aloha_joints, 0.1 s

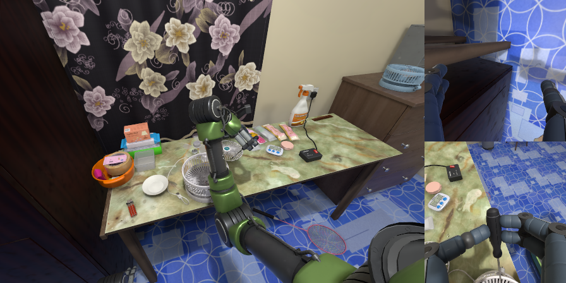R joints -10 44 108 -56 -112 144, 561 -315 960, -28 -69 -67, -95 28 10, 10, tips 0 -14 128, 12 13 130, -12 13 130. L joints -1 -15 105 0 -100 -1, 413 216 439, 50 -1 -87, -86 2 -50, 126, tips 0 75 145, 12 -74 147, -12 -74 147. Torso joints 335. Camera 116 -25 1354, 76 -23 -61, -29 -96 0
[-0.015, -0.266, 1.840, -0.006, -1.745, -0.010, 1.00, 0.000, 0.075, 0.145, 0.012, -0.074, 0.147, -0.012, -0.074, 0.147, -0.167, 0.765, 1.892, -0.980, -1.963, 2.513, 0.08, 0.000, -0.014, 0.128, 0.012, 0.013, 0.130, -0.012, 0.013, 0.130, 0.335]

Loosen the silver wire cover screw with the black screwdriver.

[-0.014, -0.266, 1.841, -0.005, -1.745, -0.011, 1.00, 0.000, 0.075, 0.145, 0.012, -0.074, 0.147, -0.012, -0.074, 0.147, -0.329, 0.811, 1.652, -1.341, -1.956, 2.466, 0.00, 0.000, 0.000, 0.119, 0.012, 0.001, 0.123, -0.012, 0.001, 0.124, 0.334]
